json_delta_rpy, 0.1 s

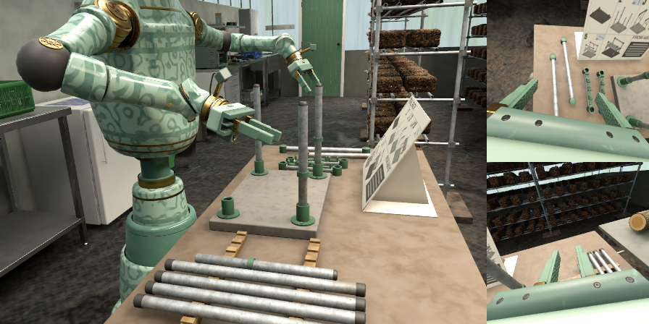R 490 -377 289, 92 -21 -32, -20 -98 9, 31. L 476 456 277, 57 -15 -81, -26 -97 0, 110. Base. Camera 665 -1134 483, -28 91 -30, 96 28 -4

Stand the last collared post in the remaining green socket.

{"right": {"position": {"x": 1.5, "y": -10.6, "z": -13.0}, "rotation": {"roll": 1.3, "pitch": 4.2, "yaw": 1.1}}}
